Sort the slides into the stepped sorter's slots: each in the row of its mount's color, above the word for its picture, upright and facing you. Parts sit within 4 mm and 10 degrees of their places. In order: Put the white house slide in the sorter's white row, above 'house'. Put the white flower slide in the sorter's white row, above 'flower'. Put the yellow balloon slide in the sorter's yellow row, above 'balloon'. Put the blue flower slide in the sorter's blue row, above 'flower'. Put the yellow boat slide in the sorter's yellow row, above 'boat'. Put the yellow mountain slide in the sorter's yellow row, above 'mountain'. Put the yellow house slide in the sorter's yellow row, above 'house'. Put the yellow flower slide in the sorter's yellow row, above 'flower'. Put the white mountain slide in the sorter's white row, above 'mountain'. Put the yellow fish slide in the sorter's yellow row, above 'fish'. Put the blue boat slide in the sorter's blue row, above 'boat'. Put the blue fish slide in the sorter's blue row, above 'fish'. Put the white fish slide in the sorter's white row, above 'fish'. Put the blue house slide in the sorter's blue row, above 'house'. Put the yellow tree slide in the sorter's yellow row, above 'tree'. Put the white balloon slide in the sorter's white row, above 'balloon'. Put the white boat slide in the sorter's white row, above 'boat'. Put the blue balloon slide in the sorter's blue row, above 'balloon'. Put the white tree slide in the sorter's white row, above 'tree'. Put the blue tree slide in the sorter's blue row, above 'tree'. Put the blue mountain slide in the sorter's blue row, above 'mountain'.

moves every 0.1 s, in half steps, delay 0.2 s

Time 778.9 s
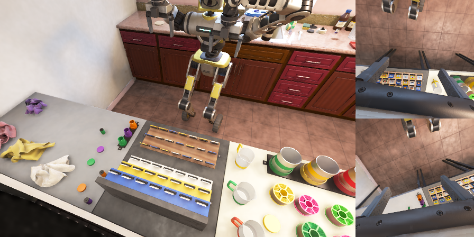C549 R478586463500600500588500453110e450544528 L550596430500600500588500453110e620555439

hold
R500494500 L500494500
R500482500e500482500 L500482500e500482500
R500464500e500464500 L500464500e500464500
R500452500e500454500 L500452500e500454500
R500448500e502454500 L500448500e498454500
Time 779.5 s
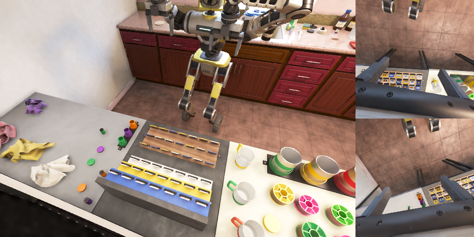C549 R478583463500600500588500453110e450543528 L550593430500600500588500453110e620553439

R500452500e502456500 L500452500e498456500
R500458500e500458500 L500458500e500458500
R500466500e498460500 L500468500e502460500
R500482500e496470501 L500482500e502472498
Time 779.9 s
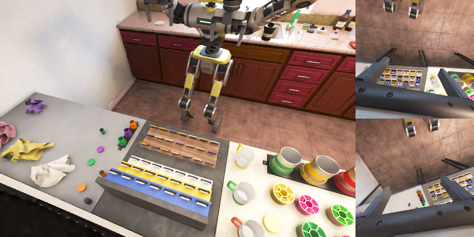C549 R478572463500600500588500453110e450533528 L550583430500600500588500453110e620543439

hold
hold
hold
hold
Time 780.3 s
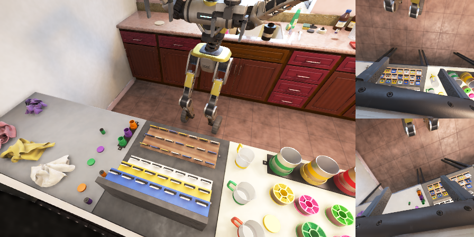C549 R477569463500600500588500453110e450527528 L550579430500600500588500453110e620537439

hold
B503500501
B512500503
B523500505
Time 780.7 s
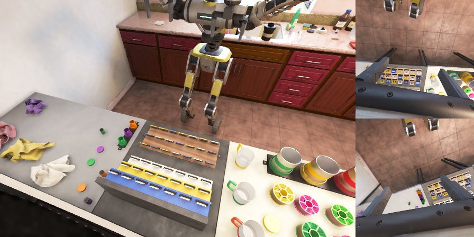C549 R478569463500600500588500453110e450527528 L550579430500600500588500453110e620538439

B533500508
B542500511
B551501513
B558501514
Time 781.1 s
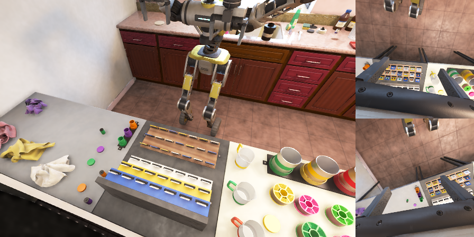C549 R474569452500600500589500454110e446527519 L547579420500600499589500455110e618538432

B562501515
B565501516
B567501517
B568501517
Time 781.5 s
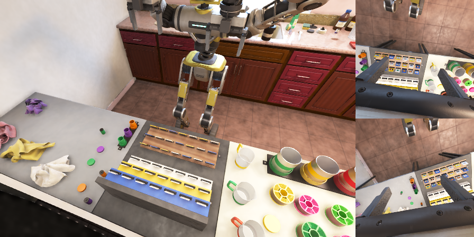C549 R466569426500600500591500458110e436527493 L540579397500600500591500459110e611538414

B566501516
B562501515
B556501514
B550501512
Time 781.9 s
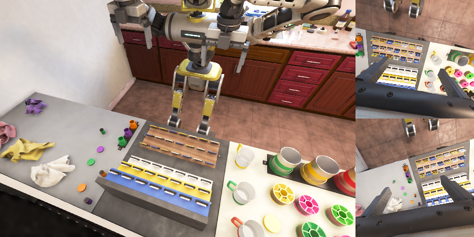C549 R458569396500600500593500463110e424527461 L533579371500600500593500463110e603538391

B542500510
B533500508
B522500506
B511500503
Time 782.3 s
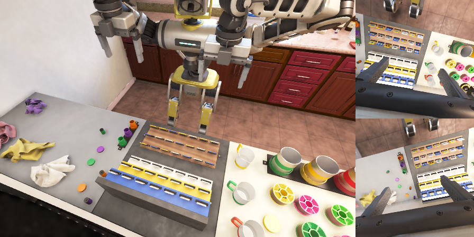C549 R453569374500600500594500466110e417527437 L530579352500600500594500466110e599538373

hold
hold
hold
hold
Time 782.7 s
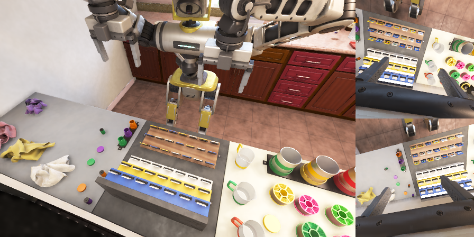C549 R453569370500600500594500467110e415527430 L529579348500600500594500467110e597538368

hold
R502508500500500500460 L498508502500500500460
R504520499498500500460 L497518505500500500460
R506540499496500501460 L493534506498500500460
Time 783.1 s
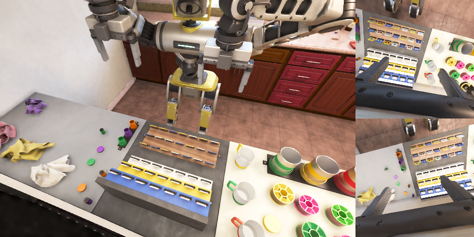C549 R453569370500600500594500467110e415527430 L529579348500600500594500467109e597538368

R509558496494500501470 L490548508496500501476
R511578493489500505500e489510498 L486566511496500501500
R515594493485500505500e491510498 L485580514497500503500
R517602494483500506500e492512494 L483590516495500503500
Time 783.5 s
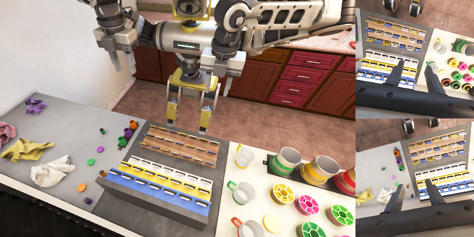C549 R454579369499600496594500467046e413529430 L527588350500600498594500467046e598539367

R517604492483500506500e497510484 L482594518493500504500
R516604490481500506500e503508477 L480596519492500502500
R516604490477500507500e512504471 L481594517490500502500
R517604492477500507500e522504462 L481594517491500504500
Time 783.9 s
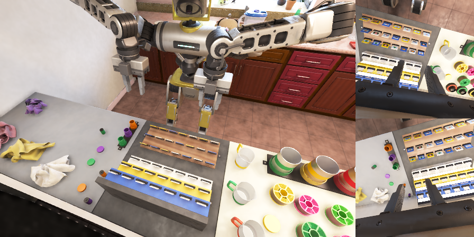C549 R458601367494599484594500467046e412531428 L523608353498600493594500467046e597543363

R517602492479500507500e521516448 L481594517491500504500
R516602490479500507500e520534434 L481596517493500504500
R514602491479500507500e516554425 L479594517493500504500
R517602492479500507500e515572419 L482594518493500504500
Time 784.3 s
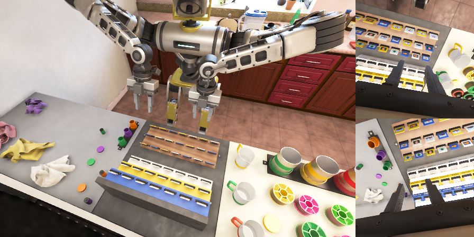C549 R461624366488594469594501467046e416533419 L519628357496599487594500467046e589547357

R517600492479500505500e517586420 L482590518493500504500
R517592492482500504500e509598432 L483584516494502501500
R515582493486500503500e511596446 L485574514494502501500e461568472
R513568493488500503500 L488558511e477568479
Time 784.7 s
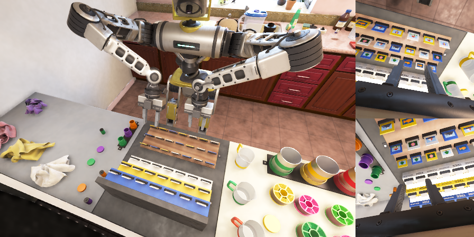C549 R465646364484588455594500467046e420548402 L515649361494598482594500467046e577554350

R509554496492500502500 L492544508497498503500e480546486
R505536497494500501500 L493530504
R502522498 L495520503
R502510500
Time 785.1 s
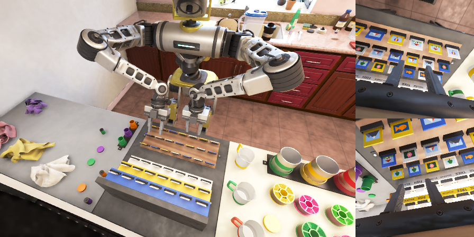C549 R467660363482584449594500466046e423565392 L513660363493597479594500467046e569566345

hold
hold
hold
R502504508 L504506507
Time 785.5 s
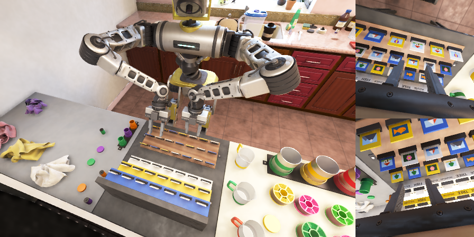C549 R468662363482584449594500467046e424568391 L512662364493597479594500467046e568568345

R506512517 L506512517
R507530523500498502500 L510530525500502500500e503542493
R507546523 L509546523e503562493
R503556512e497566495 L505556511e503568497
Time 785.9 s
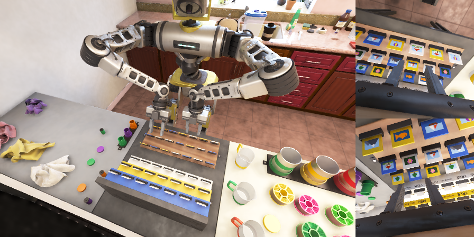C549 R468664365482584448594500467046e424569391 L513664366492597479594500467046e567570345

R500556502 L500556500
R497544497e494548501 L499542496e505550503
R499528496 L500526498e505534503
L500512498500500500500e502516502
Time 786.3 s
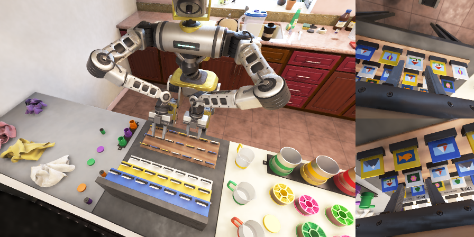C549 R469675367482584449594500467046e425581389 L514676368492597479594500466046e568583344

hold
R500500500
hold
R500500500500500500489 L500500500500500500490
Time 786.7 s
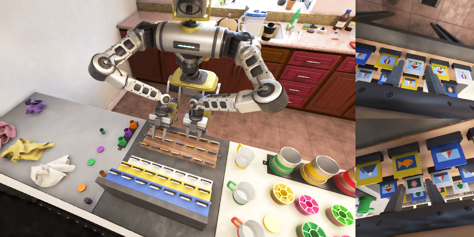C549 R469678367482584449595500467046e424584389 L514678367493597479594500466046e569587344

hold
L498500500
L498500500500500500496
R500500500500500500496
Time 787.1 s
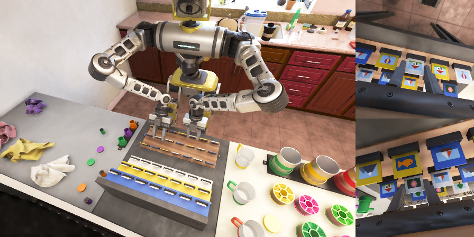C549 R469678367482584449595500467038e424584389 L514678367493597479594500466038e569587344

hold
hold
R498494498 L500492498
R497486495 L499482494
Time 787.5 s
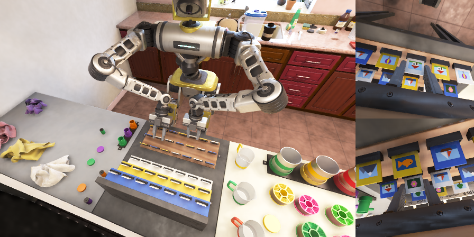C549 R469678367482584449595500467038e424584389 L514678367493597479594500466038e568587344

R499472494 L498466492
R501462494 L501454487
R502456483 L501450467
R504456470 L498456445e528450504
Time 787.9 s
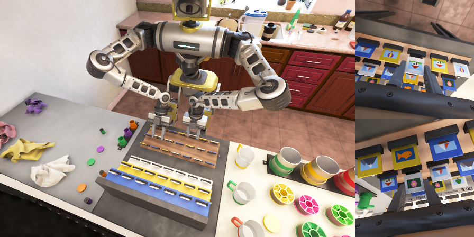C549 R468673366482584449595500467038e424582390 L513673366492597479594500466038e570584344

R505460450 L497466421
R505470429500502500500 L495478405
R504480417 L494488399
R503486413 L493490397
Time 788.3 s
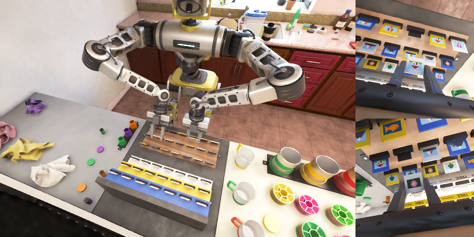C549 R469665358482584449594500467038e423573390 L513664353493597479594500466038e575575345

R503490413500500498500 L493492397
R502496418 L494496399e492496500
R500500426 L494500407
R496504437 L492502418
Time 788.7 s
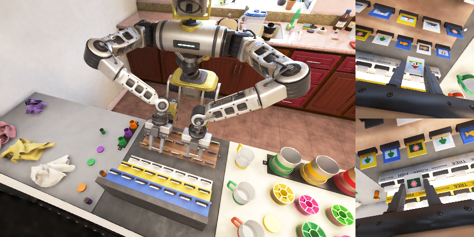C549 R470662339482584449594500466038e426571389 L511662331493598479594500467038e579573345

R495508450 L491508434
R496512464 L491512451
R497510476e500522498 L493512469
R497506486e490524502 L496510482
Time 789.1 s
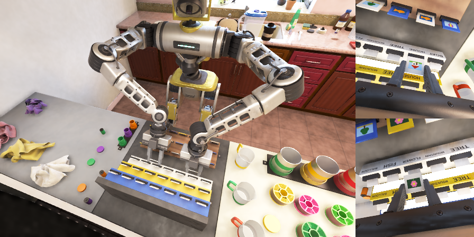C549 R469663326482584449594500466038e430574387 L510663314493597479594500466038e575575345

R497504495 L498504492
hold
L500500500
hold
